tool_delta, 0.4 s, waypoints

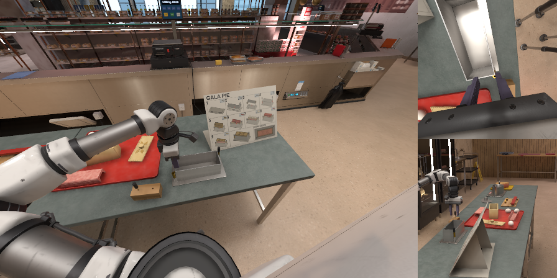R -132 450 348, 1 100 1, 19 1 -98, 36. Base. Camera 1439, 0 69 73, 100 0 0

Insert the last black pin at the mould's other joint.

R338554501500499499500 B500500500
